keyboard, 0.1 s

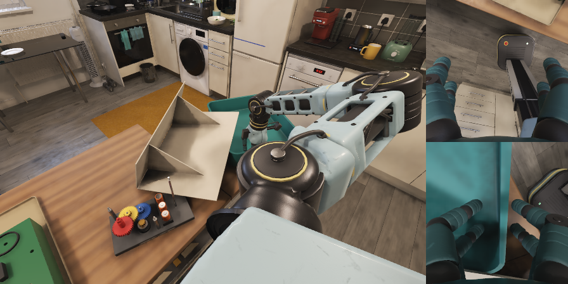R 152 562 523, -1 100 0, 27 0 -96, 35, tips 19 -26 131, 19 26 131, -19 26 131, -19 -26 131. L -347 279 -171, 0 100 0, 42 0 91, 112, tips 19 66 131, 19 -66 131, -19 -66 131, -19 66 131. Base. Head -65 44. Camera 623, 0 70 72, 100 0 0

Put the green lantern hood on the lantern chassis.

R> x10
